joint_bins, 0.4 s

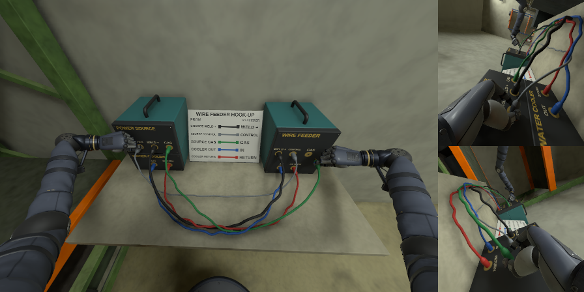R joints 31 48 1 58 108 -95 -112, 551 -431 157, 48 41 -77, -5 90 44, 5, tips 15 31 124, 16 57 125, 7 45 62, -10 43 56, -22 41 51. L joints 42 38 -1 54 99 -91 -115, 625 378 182, 58 -39 -72, 11 91 -41, 4, tips 22 -34 123, 16 -61 126, 7 -45 63, -10 -43 56, -22 -41 51. Torso joints 718. Base. Head 0 42. Camera 128 0 637, 75 0 -67, 0 -100 0

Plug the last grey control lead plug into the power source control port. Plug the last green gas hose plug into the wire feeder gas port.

130 127 127 125 127 128 127 0 128 128 128 128 128 128 128 128 128 128 128 128 128 128 128 128 128 128 127 128 128 128 0 128 128 128 128 128 128 128 128 128 128 128 128 128 128 128 128 128 128 128 128 128
